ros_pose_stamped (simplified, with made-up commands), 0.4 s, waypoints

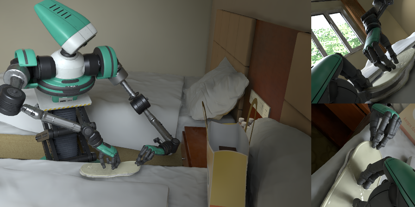R 502 72 31, -2 -3 -100, 36 93 -4, 25, tips 15 27 124, 23 67 125, 6 67 126, -10 40 66, -21 39 59. L 546 207 37, 14 -78 -61, -11 60 -79, 0, tips 15 -35 124, 24 -47 125, 6 -46 125, -10 -43 56, -22 -42 51. Camera 1709 -420 819, -81 49 -34, 50 86 5
right_pose: {position: {x: 0.5025, y: 0.0718, z: 0.0308}, orientation: {x: -0.185, y: -0.983, z: 0.018, w: 0.006}}
right_gripper: {position: 0.0252}
right_thumb: {thumb_x: 0.0150, thumb_y: 0.0268, thumb_z: 0.1241}
right_index: {index_x: 0.0233, index_y: 0.0668, index_z: 0.1252}
right_middle: {middle_x: 0.0057, middle_y: 0.0673, middle_z: 0.1260}
right_ring: {ring_x: -0.0096, ring_y: 0.0399, ring_z: 0.0659}
right_little: {little_x: -0.0213, little_y: 0.0393, little_z: 0.0594}
left_pose: {position: {x: 0.5460, y: 0.2065, z: 0.0374}, orientation: {x: -0.080, y: 0.893, z: -0.441, w: 0.037}}
left_gripper: {position: 0.0000}
left_thumb: {thumb_x: 0.0150, thumb_y: -0.0352, thumb_z: 0.1239}
left_index: {index_x: 0.0235, index_y: -0.0468, index_z: 0.1246}
left_middle: {middle_x: 0.0060, middle_y: -0.0462, middle_z: 0.1251}
left_ring: {ring_x: -0.0098, ring_y: -0.0427, ring_z: 0.0556}
left_little: {little_x: -0.0219, little_y: -0.0420, little_z: 0.0506}

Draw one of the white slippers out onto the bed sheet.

right_pose: {position: {x: 0.5022, y: 0.0704, z: 0.0291}, orientation: {x: -0.186, y: -0.982, z: 0.020, w: 0.007}}
right_gripper: {position: 0.0185}
right_thumb: {thumb_x: 0.0156, thumb_y: 0.0324, thumb_z: 0.1231}
right_index: {index_x: 0.0235, index_y: 0.0649, index_z: 0.1244}
right_middle: {middle_x: 0.0059, middle_y: 0.0625, middle_z: 0.1243}
right_ring: {ring_x: -0.0095, ring_y: 0.0399, ring_z: 0.0649}
right_little: {little_x: -0.0212, little_y: 0.0393, little_z: 0.0584}
left_pose: {position: {x: 0.5495, y: 0.2162, z: 0.0372}, orientation: {x: -0.080, y: 0.894, z: -0.440, w: 0.037}}
left_thumb: {thumb_x: 0.0200, thumb_y: -0.0741, thumb_z: 0.1030}
left_index: {index_x: 0.0167, index_y: -0.0283, index_z: 0.1144}
left_middle: {middle_x: 0.0034, middle_y: -0.0272, middle_z: 0.1119}
left_ring: {ring_x: -0.0102, ring_y: -0.0421, ring_z: 0.0561}
left_little: {little_x: -0.0214, little_y: -0.0417, little_z: 0.0508}
